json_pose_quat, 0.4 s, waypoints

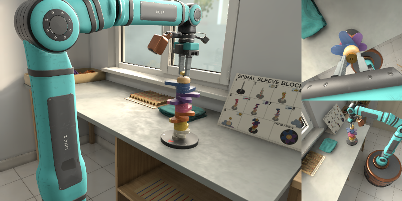R 580 15 309, 0 -1 -100, -25 -97 1, 31. Base. Camera -186 -596 467, 66 70 -28, 73 -68 3
{"arm": {"position": [0.580, 0.015, 0.309], "rotation": [0.004, 0.992, -0.127, -0.001], "gripper": 0.031}, "base": [0.000, 0.000, 0.000]}

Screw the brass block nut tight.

{"arm": {"rotation": [-0.002, 0.820, -0.573, 0.000], "gripper": 0.023}}
